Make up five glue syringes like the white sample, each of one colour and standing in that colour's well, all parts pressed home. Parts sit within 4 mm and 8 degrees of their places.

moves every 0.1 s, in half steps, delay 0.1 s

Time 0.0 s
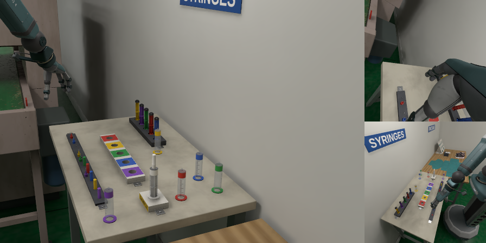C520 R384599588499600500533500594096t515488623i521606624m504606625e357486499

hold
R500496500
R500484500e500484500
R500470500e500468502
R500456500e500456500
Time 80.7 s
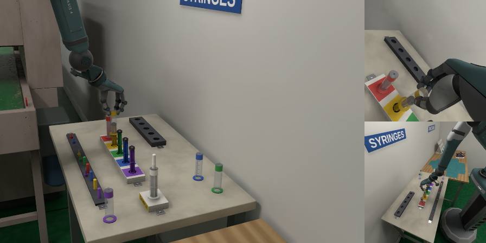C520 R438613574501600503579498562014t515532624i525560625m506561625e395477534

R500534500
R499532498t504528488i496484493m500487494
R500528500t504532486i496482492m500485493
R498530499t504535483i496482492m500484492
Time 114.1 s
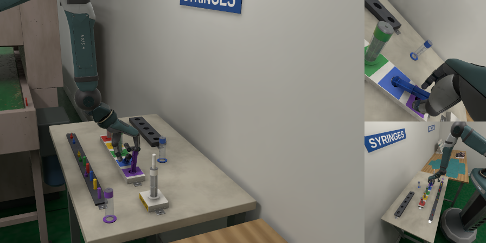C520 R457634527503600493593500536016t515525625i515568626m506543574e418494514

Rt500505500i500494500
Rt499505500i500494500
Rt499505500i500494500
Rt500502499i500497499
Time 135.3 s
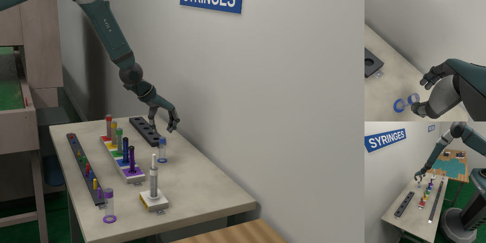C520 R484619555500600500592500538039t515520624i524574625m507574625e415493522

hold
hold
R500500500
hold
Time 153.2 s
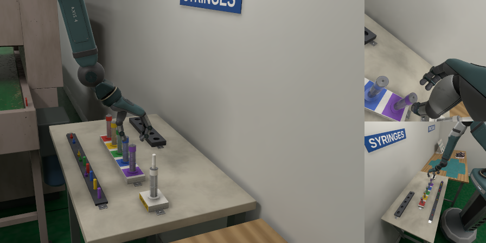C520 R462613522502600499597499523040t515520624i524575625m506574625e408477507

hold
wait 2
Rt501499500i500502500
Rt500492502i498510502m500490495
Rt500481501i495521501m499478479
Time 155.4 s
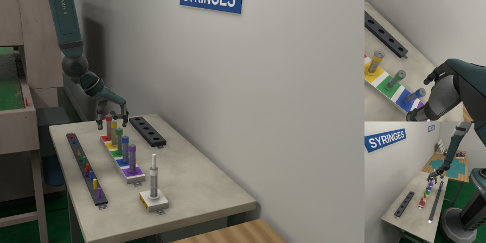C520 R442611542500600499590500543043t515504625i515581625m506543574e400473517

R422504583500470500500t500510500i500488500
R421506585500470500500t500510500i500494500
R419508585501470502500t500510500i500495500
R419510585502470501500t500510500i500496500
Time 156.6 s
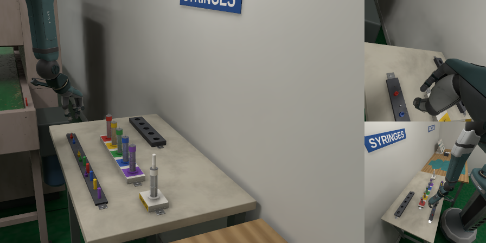C520 R396624590500600500549500587009t516529624i516562625m506544573e380482552

R477554522500492500500i499503500
R489542509
R497522503
hold
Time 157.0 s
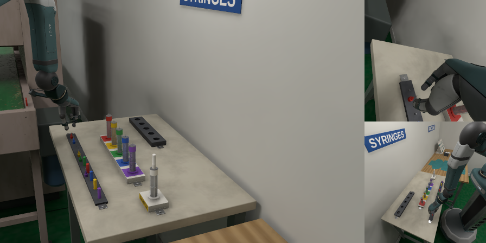C520 R392634594500600499545501590013t515527624i515566625m506544575e379493560

hold
hold
R500520500t500506500i500496500
R500540500
R500540500i500496500
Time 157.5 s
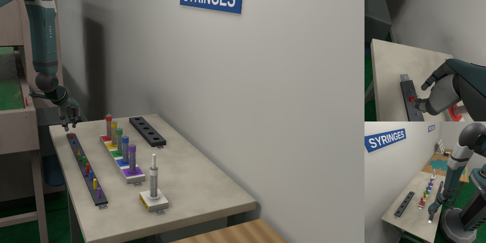C520 R392636595500600500545500589012t515528624i515565625m506544575e380495561

R500526500t500505500i501496500
R501512498t499504500i500496500
R501504498t499504500i500496500
Rt499505500i500496500
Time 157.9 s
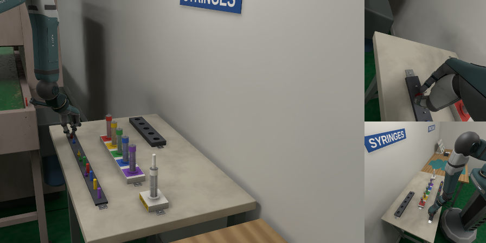C520 R392642595500600500545500589003t515534625i516560625m506544575e381501564

Rt500505500i500496500
Rt500505500i500496500
Rt501505500i501495500
Rt501503499i501497499m500500499
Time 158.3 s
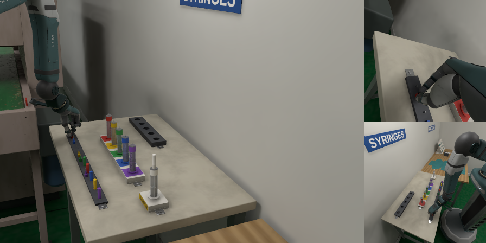C520 R392642595500600500545500589000t515539625i516557626m506544575e381501564

Rm500500497
R500496500t500503498
R500478500m500500497
R502456499502502499500m500500497
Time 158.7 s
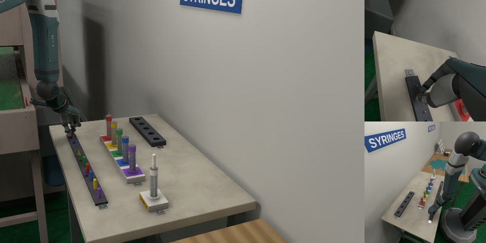C520 R392642595500600500545500589000t515539625i517556626m506544572e381501564

R509430498
R518412497503504497500
R535408495505506497500
R550414494505510497500
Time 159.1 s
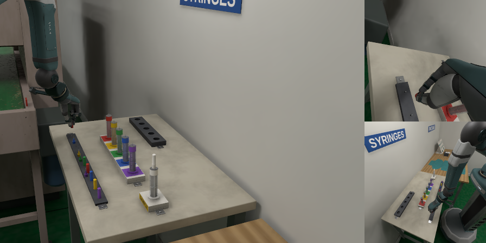C520 R394629594501600502546498589000t515540624i517556626m506544570e379489558

R567428490505514497500
R582444489504518495500
R595462488504518495500
R599478489504518495500
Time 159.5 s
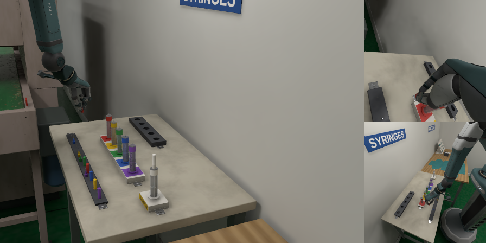C520 R407613593504600505554494584000t515540624i517556626m506544570e381477546

R591490489503518497500
R578498489503514497500
R555506491501510498500
R535512494501506498500
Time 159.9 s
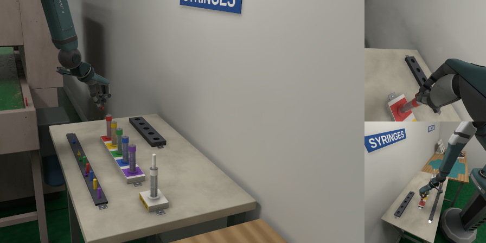C520 R426610591507600507564490576000t515540624i517556626m506544570e387477541

R518510495
R507504498
hold
hold
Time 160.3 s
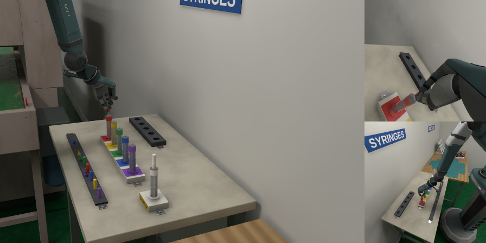C520 R430612590508599507566490574000t515540624i517556626m506544570e390479541

R500504500
R499510502498498499500
R499512502
R500512500t501502500i500497499
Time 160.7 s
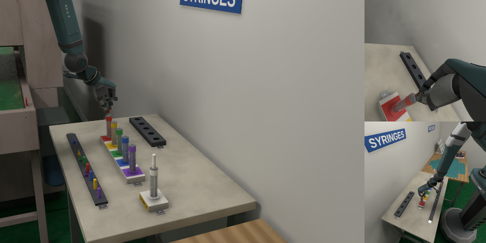C520 R430613591508599506565490575000t515540624i517556626m506544570e390480542

R500512500
R500510500
R500512500t501504499i500497499
R500514500
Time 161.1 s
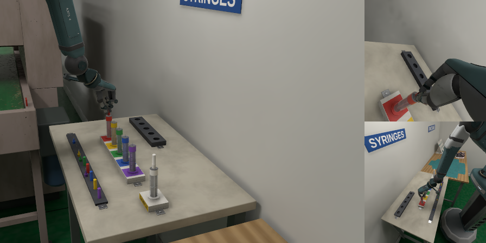C520 R430615591508599506565490575000t515539625i516556625m506544570e391482543

R500514500
R500514500
hold
hold
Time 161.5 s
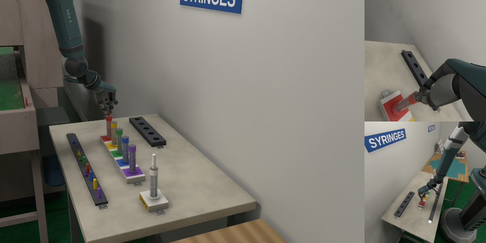C520 R430617591509599506565490575000t515540625i516557625m506544570e392483544

R499506498t501502499
R499502498t500501500i500499500
R500502500t500498500i500501500
Rt500496500i500503500
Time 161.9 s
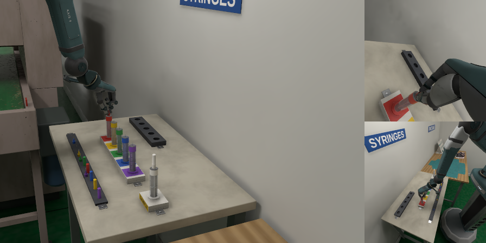C520 R430616591509599506565490575000t515540624i516557626m506544570e392483544

Rt500494500i499505500
R500498500t500486500i499511500m500500502
R500480500t500489500i499512499
R499460498t500493500i500506500m500500502
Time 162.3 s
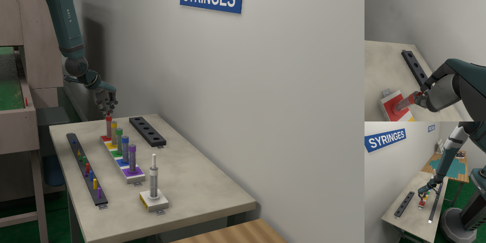C520 R430616591508599506565490575008t515531624i515564626m506544571e392483544

R495456490t500499500i500501500m500500502
R490464478499502502500i500497500m500500502
R475480455499504502500
R461494433499506504500m500500502
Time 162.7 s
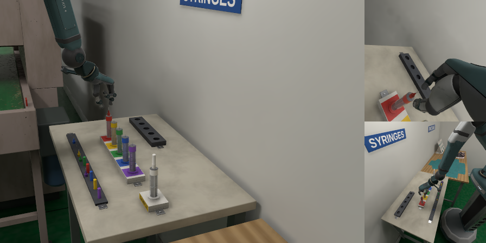C520 R429608588508600506566490574014t515527624i515567625m506544573e388476539

R454506416497508503500
R451514411496508505500
R452528413496508507500
R455544418496510507500
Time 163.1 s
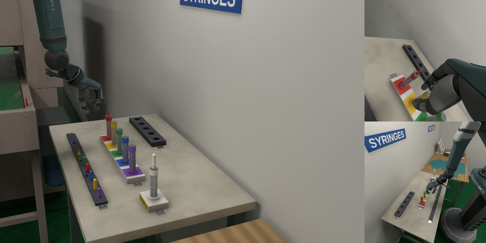C520 R418609570505600504570494571013t515527624i515566625m506544574e387472535

R462562429496510505500
R471576442496508505500
R482580461496506505500
R490576478
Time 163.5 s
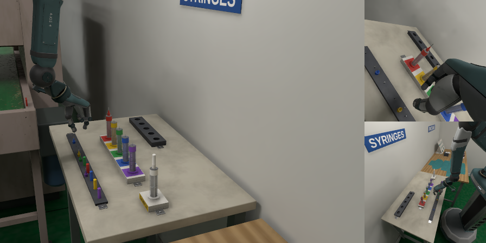C520 R411623556501600501575498566013t515527624i515566625m506544574e395481538

R495560490498502501500
R497542495
R501520498
R500506500500500500500
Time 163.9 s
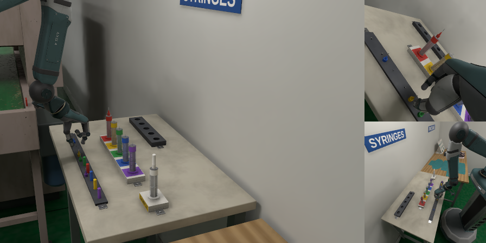C520 R410635554500600500576500566013t515527624i515566625m506544574e403495543

hold
hold
R502520501t500505500i500496500
R502538501
R502538501t500505500i500496500
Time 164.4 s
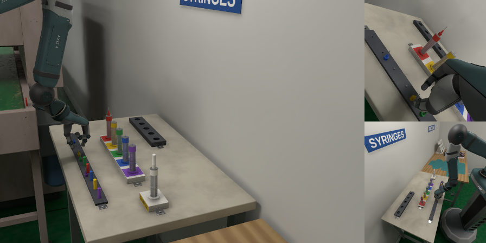C520 R410637554500600500576500566010t515529624i515565625m506544574e404497544

R500526500t500505500i500496500
Rt500504500i500496500
R500504500t500504500i500496500
Rt500504500i501495500
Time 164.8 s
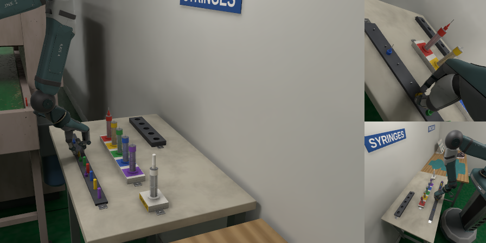C520 R410642554500600500576500566002t515535624i516560625m506544574e406503546

Rt500504500i501495500
Rt500505500i501495500
Rt499505500i500495500
Rt500502499i500498499m500500499
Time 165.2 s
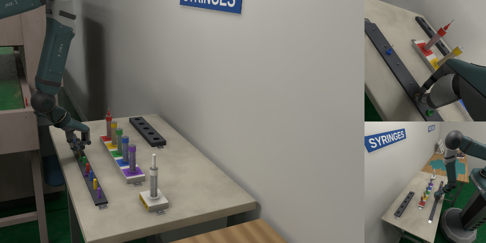C520 R410642555500600500576500566000t515539625i516556626m506544574e406504546

Rt500503498i500497498m500500497
R501498498
R500480500m500500497
R502458501m500500497
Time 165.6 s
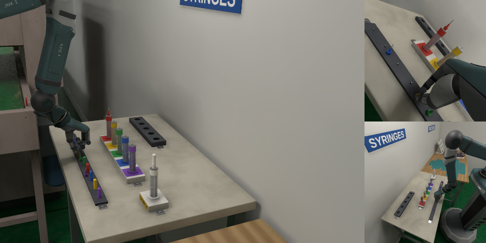C520 R410642554500600500576500565000t515539624i516555625m506544572e406503546

R505434504501500498500
R510418507503500497500
R523410515503502497500
R533414522503502497500
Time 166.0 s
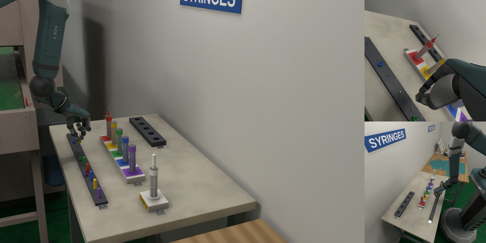C520 R412627556502600501576498565000t515539624i516555625m506544569e401490541

R547426530504502495500
R559440540504502495500
R570458547503502497500
R575474551503504497500
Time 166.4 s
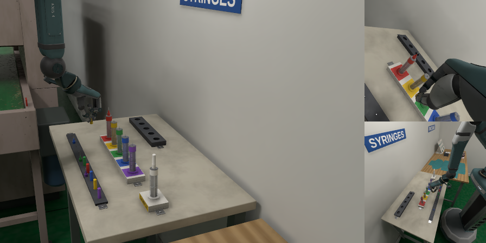C520 R422612563505600504576494564000t515539624i516555625m506544569e392475533

R570488547503502497500
R559496540503502497500
R540506526
R523512515
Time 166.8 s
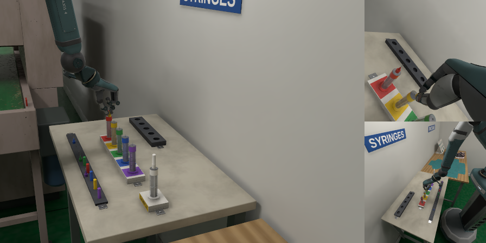C520 R436610572506600506577491563000t515539624i516555625m506544569e393475532

R511510505
hold
hold
hold
R500504500
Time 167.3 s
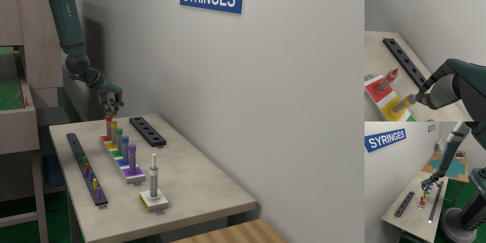C520 R438612573507600506578491563000t515539624i516555625m506544569e395477534

R499508502
R499512502
R500512500
R500512500
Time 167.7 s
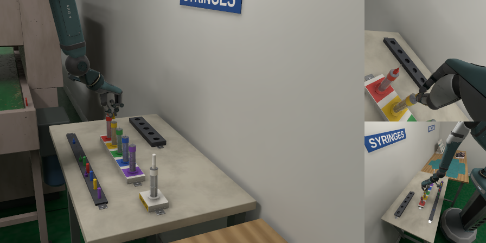C520 R438613574507600506578491563000t515539624i516555625m506544569e396479534

R500510500
R500512500
R498516499
R498514499
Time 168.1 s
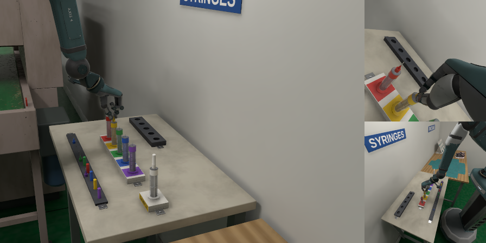C520 R438616574507600506578491563000t515539624i516555625m506544569e397481535

R501512498t501502500
R501510498
hold
hold
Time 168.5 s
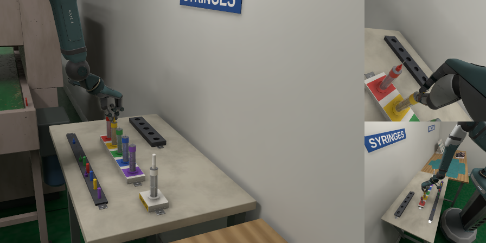C520 R438617574507600506577491563000t515539624i516556625m506544569e398482536

R498504499i500498500
R498500499t500501500i500499500
Rt500499500i500501500
Rt500496500i500503499
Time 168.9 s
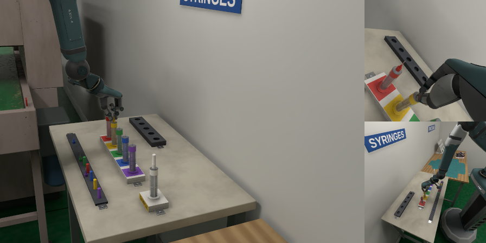C520 R438616574507600506577491563000t515539624i516557626m506544569e397481536

Rt500494500i499505500
R500498500t500488500i499511500m500500502
R500480500i499511500
R499460498t500494500i500506500m500500502
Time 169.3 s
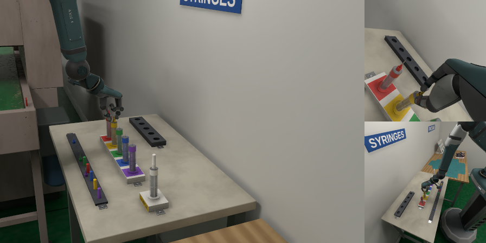C520 R438615574507600506577491563011t515529624i515566625m506544571e397480535

R494458492i500501500m500500502
R487466482m500500502
R467480461498502501500m500500502
R450490442497504503500m500500502
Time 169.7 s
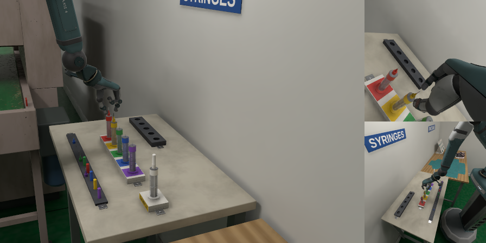C520 R436608571507600506578491562013t515527624i515567625m506544573e393475532

R443498431497504503500
R443502431497504503500
R454508443497506503500
R467520455497506503500
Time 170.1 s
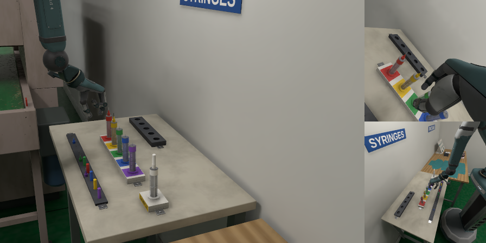C520 R424608557505600504580494560013t515527624i515567625m506544574e390470527

R476542462497504503500
R479564465496504505500
R476574468496504505500
R472574469
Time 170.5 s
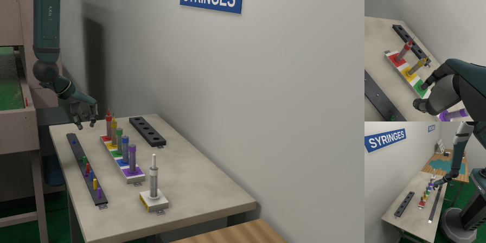C520 R418618549502600502582497557013t515527624i515567625m506544574e396476529

R474566476498502501500
R482556484
R492546491499500502500
R497536497499500502500
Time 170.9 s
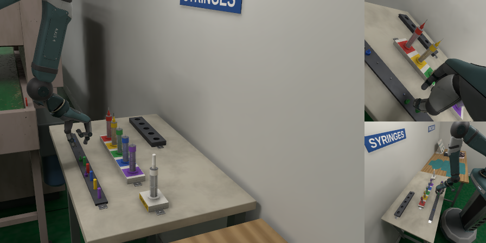C520 R414631545501600500582499557013t515527624i515567625m506544574e406491535

R500520500
hold
hold
hold
R501520498t500505500i500496500
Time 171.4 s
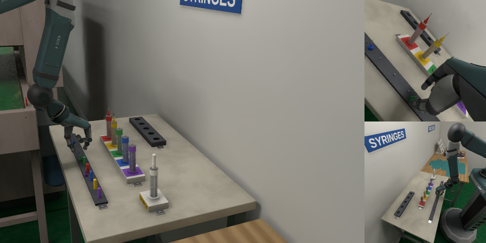C520 R413635545500600500583500556013t515527624i515567625m506544574e409496537

R502540499
R502540501500500500500i500496500
R500526500t500504500i500496500
R500512500t500504500i500496500
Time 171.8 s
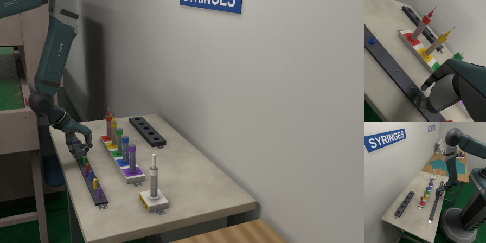C520 R414641545500600500583500556007t515532624i516563625m506544574e411503538

R500504500i500496500
Rt500504500i501495500
Rt500504500i501495500
Rt500504500i501495500
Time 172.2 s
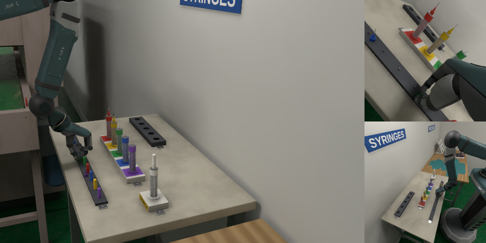C520 R414642545500600500583500556001t516536624i516559625m506544574e412505539

Rt499504500i500495500
Rt499500500i500498500
Rt500503499i500497499m500500499
R500496500m500500497
